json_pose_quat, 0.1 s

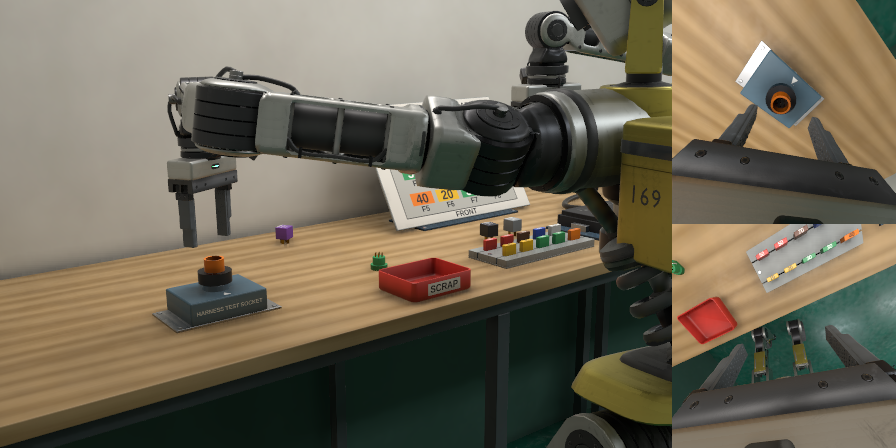R 368 -101 215, 0 0 -100, 0 -100 0, 110. L 429 481 130, 0 0 -100, -63 78 0, 72. Base. Camera -717 716 407, 91 -36 -23, -37 -93 -3
{"right": {"position": [0.368, -0.101, 0.215], "rotation": [0.001, -1.000, 0.000, 0.000], "gripper": 0.110}, "left": {"position": [0.429, 0.481, 0.130], "rotation": [0.002, 0.335, -0.942, -0.001], "gripper": 0.072}, "base": [0.000, 0.000, 0.000]}

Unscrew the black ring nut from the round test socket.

{"left": {"position": [0.430, 0.477, 0.117], "rotation": [-0.002, 0.289, -0.957, -0.002]}}
